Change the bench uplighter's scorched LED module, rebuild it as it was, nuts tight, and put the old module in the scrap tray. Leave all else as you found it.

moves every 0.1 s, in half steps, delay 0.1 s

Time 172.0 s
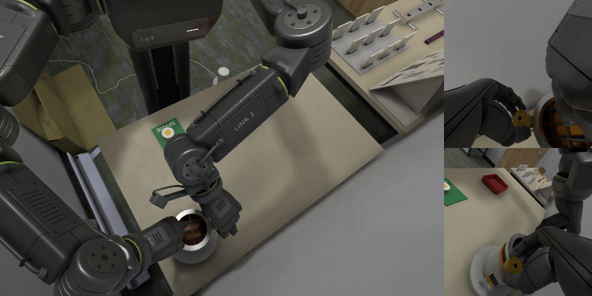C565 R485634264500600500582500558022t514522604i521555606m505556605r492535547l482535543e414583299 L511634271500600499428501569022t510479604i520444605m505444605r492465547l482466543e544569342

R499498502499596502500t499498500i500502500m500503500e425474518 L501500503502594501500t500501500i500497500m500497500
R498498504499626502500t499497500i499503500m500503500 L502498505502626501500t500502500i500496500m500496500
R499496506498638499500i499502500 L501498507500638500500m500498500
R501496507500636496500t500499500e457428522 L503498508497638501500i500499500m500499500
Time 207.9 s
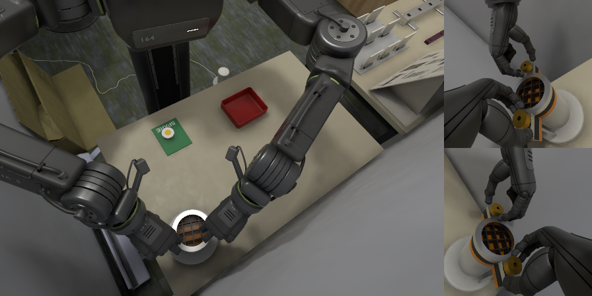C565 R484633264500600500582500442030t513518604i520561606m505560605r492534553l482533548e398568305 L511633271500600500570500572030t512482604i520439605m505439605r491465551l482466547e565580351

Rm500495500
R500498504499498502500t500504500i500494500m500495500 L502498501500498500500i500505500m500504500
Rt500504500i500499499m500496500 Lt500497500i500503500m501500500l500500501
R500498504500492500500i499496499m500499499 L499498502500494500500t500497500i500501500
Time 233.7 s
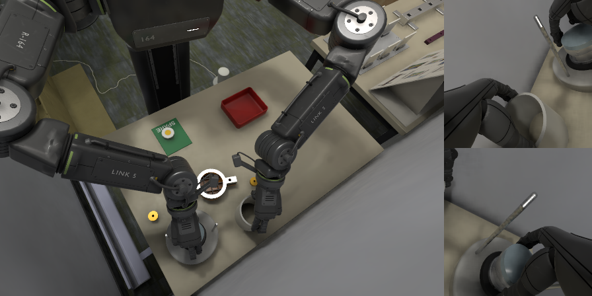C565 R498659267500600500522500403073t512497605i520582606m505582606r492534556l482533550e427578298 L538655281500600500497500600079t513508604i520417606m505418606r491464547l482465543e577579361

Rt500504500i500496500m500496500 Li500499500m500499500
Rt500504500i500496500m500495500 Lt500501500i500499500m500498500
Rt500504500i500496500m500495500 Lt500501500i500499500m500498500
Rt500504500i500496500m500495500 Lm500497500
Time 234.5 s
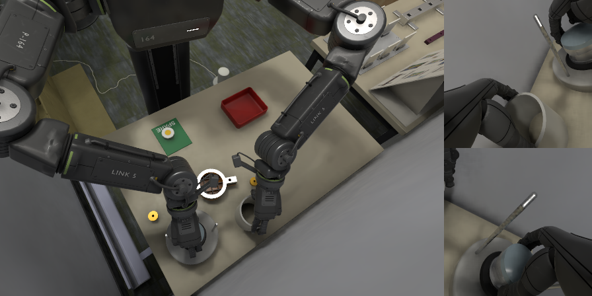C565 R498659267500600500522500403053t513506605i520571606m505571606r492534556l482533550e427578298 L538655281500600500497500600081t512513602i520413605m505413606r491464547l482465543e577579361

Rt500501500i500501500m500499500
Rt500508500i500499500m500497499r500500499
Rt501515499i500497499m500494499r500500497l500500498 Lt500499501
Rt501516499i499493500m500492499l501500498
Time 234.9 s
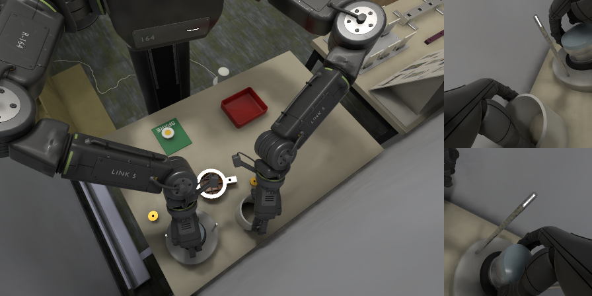C565 R498659267500600500522500403052t513506605i520571606m505570605r492534555l482533550e426578298 L538655281500600499497501600081t512515602i519415606m505413606r491464547l482465543e577579361

Lt500497501i500498499
Rt500515498i499491499m500490498r500500498l501501498 Li501497499
Rr500500498 Lt501497501
Rr500500498l500500498 Lt501496501i501497499
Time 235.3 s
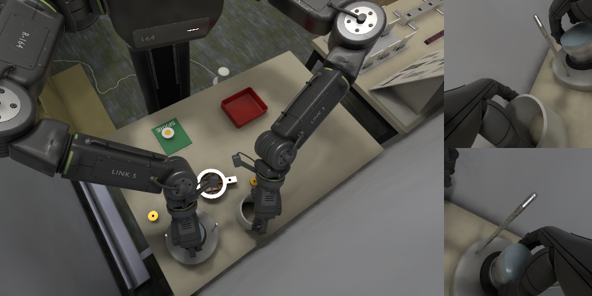C565 R498659267500600500522500403050t513507604i520569605m505569605r492534552l483533547e427578298 L538655281500600499497501600081t512514602i519415606m505413606r491464547l482465543e577579361

hold
Rt501517499i500493500r500500498l500500498 Lt500497501
Li500498499
hold
Rt501516499r500501498l500501499
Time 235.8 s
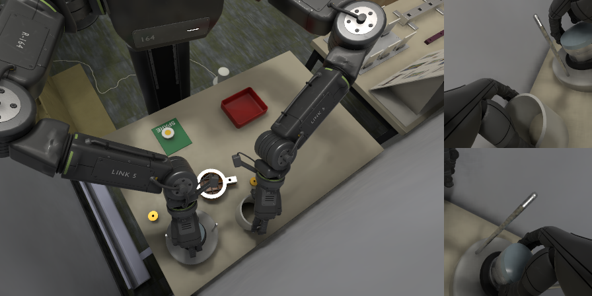C565 R498659267500600500522500403050t512507604i520569605m505569605r492534549l482533545e427578298 L538655281500600500497500600081t513512602i520413605m505413606r491464547l482465543e577579361

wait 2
R499496502
R499490502r500501499l500501499
R499478502 L499496502t500496501
R499454502500494500500e492468503 L499478502
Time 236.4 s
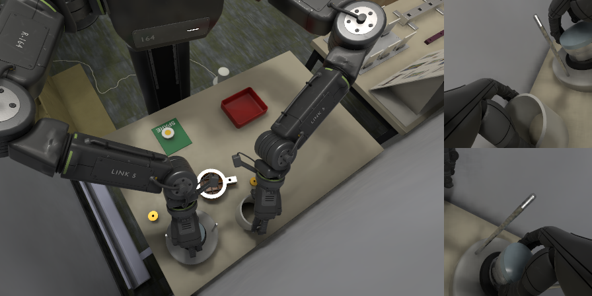C565 R498658267500600500522500403050t513507604i520569605m505569605r492535547l482535543e426578298 L538655281500600500497500600081t513512602i520414605m505413606r491464547l482465543e577579361

R496432503500486500500 L499454502500498500500
R492406507500476500500 L491422500
R481388517500470500500 L479396497500496500500t499500500i500498499e493444501
R459392536500466500500 L455392488500494500500t500502500i500497499m500498500r500501504l500502502e474440485
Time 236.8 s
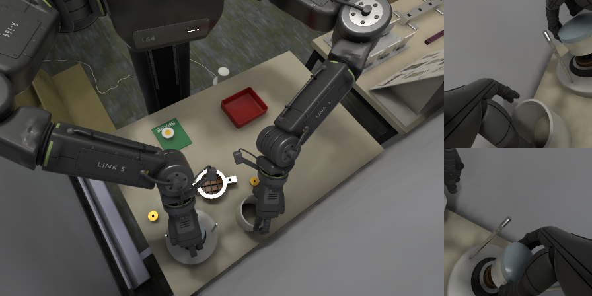C565 R497647267500600500531500405050t513507604i520569605m505569605r492535547l482535543e423571299 L537647281500600500496500600081t513509603i519415606m505413606r491464547l482465543e578576362

R437408554500464500500 L429404477500492500500r500501503l500502504e452448466
R418438570501464498500 L400434468500490500500i501496499r500501506l500501503e430468447
R405466579501464498500 L384462460500490500500r500501504l500500502e413484437
R400486585502464501500 L376486459500490500500r500501504l500500501
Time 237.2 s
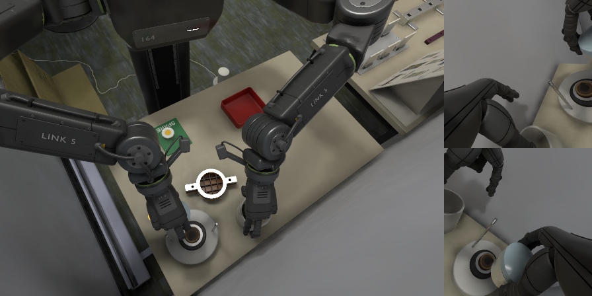C565 R487633276500600500549500413050t513507604i520569605m505569605r492535547l482535543e407562303 L526633277500600500491500600081t513511603i520413605m505411606r491466552l482467546e572567358

R398502589502462501500e370534556 L376506459500490500500r500500502l500500501
R403522587502462501500e370562560 L385534463500490500500i500499500l501500501
R411548580502462501500e387576562 L398562467498490499500r500500501l501500501
R431578562502464501500e414580550 L427592477498490499500l500500501
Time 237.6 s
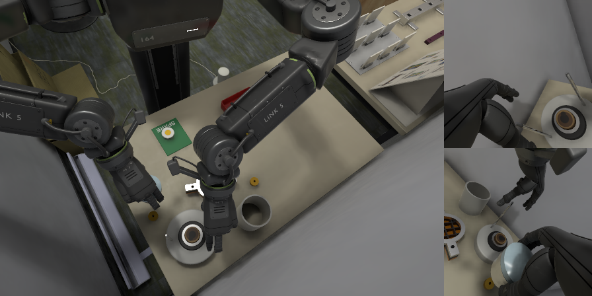C565 R471634289500600500566500425050t513507604i520569605m505569605r492535547l482535543e385566312 L506635270500600501485499599081t513511603i520411605m505411606r491466555l482467548e555568347

R453604544502464501500e450574532 L456610486497490501500l500500501e445592476
R475620526502464501500 L480604495497492501500l500500501
R490626513500464500500 L496588500497492501500l500500501e486594496
R497616507500468500500e514550489 L501554503l500500501
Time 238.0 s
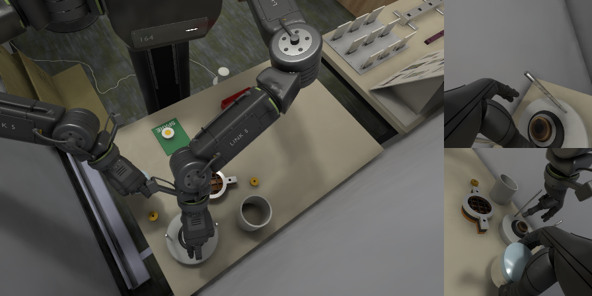C565 R463651296500600500580500441050t513507604i520569605m505569605r492535547l482535543e374579318 L498651267500600500480500598081t513511603i520412605m505411606r491466556l482467549e544580341

R499600506500474500500 L502526505
R499572506500484500500 Ll501500501
R500548504 L500502504500500500500
R500524504
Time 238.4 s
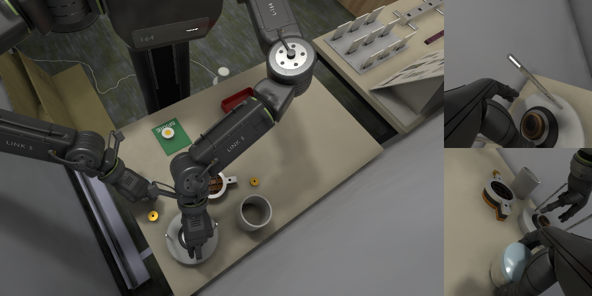C565 R463667296500600501588500452050t513507604i520569605m505569605r492535547l482535543e377586316 L498656267500600499478501598081t513511603i520412605m505411606r492466556l482467550e544588341

R501510503
hold
hold
hold
Rt501508500i499496500m500496500 L503514504t500494502i500506501m501505500e499524502
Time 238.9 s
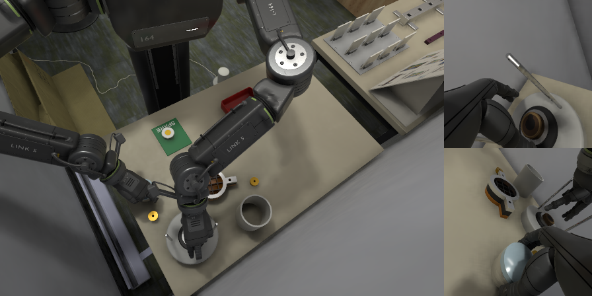C565 R463669296500600501588500453050t513507604i520569605m505569605r492535547l482535543e378588316 L498656267500600500478500598081t513511603i520412605m505411606r492466556l482467550e544588341

Rt499500500i500499500m500499500 L504530502t500489502i500511501m501511500e496544503
Rt500499500i500501500m500501500 L503540504t500488501i500511500m500511500e496552505
R501496503t500499500i500502500m500502500 L503538504500498500500t500489500m500511500e495546506
R501476503t500499500i500503500m500502500 L503526504t500492499i500505499m500505500
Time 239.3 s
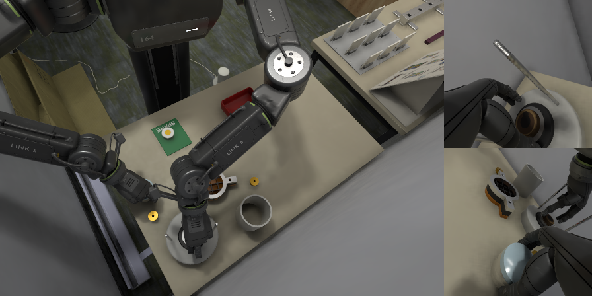C565 R463669296500600501588500453053t512505604i520570606m505570605r492535547l482535543e378588316 L498661267500600500478500598064t513499605i520424606m505421606r492466556l482467550e544593342

R501452503500496500500t500498500i500503500m500503500 Lt499497500m500505500
R503426508500484500500t500492500i500508500m500508500r500499503l500498502e483468512 Lt500498500i500502500m500502500
R504414515499466502500t500490500i500510500m500510500l500499502e479470517 Lt500493500i500503500m500505499r500500499l500500499
R509424537500446500500t500494500i500507500r500499506l500498505e483476512 Lt500499500i500501500m500501500r500500499l500501500
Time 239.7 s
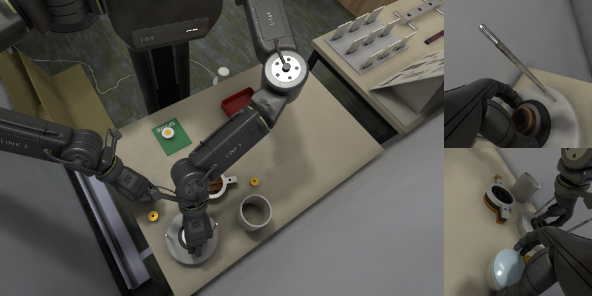C565 R463661297500600500590500457065t512500605i520577606m505576605r492535549l482534544e376585317 L498664267500600500478500597054t513494605i520428605m505427606r492466556l482467550e543596342

R516446560500430500500l500500503 Lt500493500i500504500m500504500l500500499
R522472579501420498500t500501500l500500502 Lt500502500i500499500m500499500r500500501l500500501
R526490590501416498500r500500503l501500503 Li500499500r500500501
R527502597501414498500
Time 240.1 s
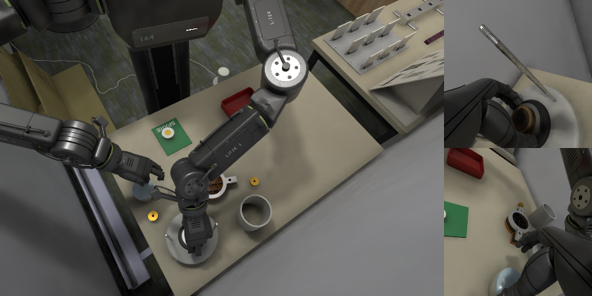C565 R465653306499600500600501494074t512496605i520582606m505582605r492534553l482534547e374581318 L498664267500600500478500597049t513492605i520430605m505429605r492466555l482467550e543596343

R526506599500414500500
R525508601500414500500
R525508601500416500500e563502457 Le498500499
R525506601502416501500e573504453
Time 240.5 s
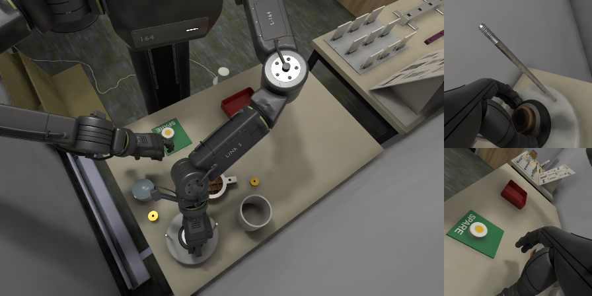C565 R469654321500600499591501542073t512496605i520582606m505582605r492534556l482533550e380581314 L498664267500600500478500597052t513493605i520429605m505428605r492466556l482467550e543596343

R525508601502416501500e585506452
R524518595502414501500e596516452
R521530587500416500500e602528458
R516544565501426498500e593534467
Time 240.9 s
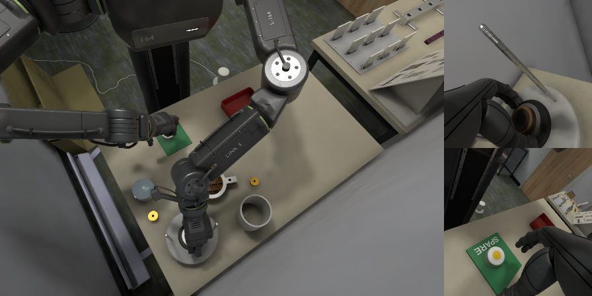C565 R473656337499600499561501579073t512496605i520582606m505582605r492534556l482533550e393582306 L498664267500600500478500597052t513493605i520429605m505428605r492466556l482467550e543596342

R512552541501440498500
R506540520503462499500
R502522510500480500500
hold
